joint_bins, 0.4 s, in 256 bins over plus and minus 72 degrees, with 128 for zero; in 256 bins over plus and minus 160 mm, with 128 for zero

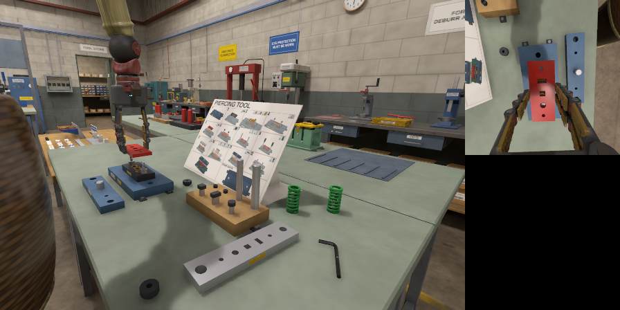R joints -16 31 16 116 -2 17 -54, 488 129 1009, 0 -1 -100, -95 32 -1, 56. Torso joints 427. Base. Camera 58 -518 1178, 81 53 -26, 55 -83 2

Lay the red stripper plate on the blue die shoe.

127 134 125 128 130 125 123 85 128 128 128 128
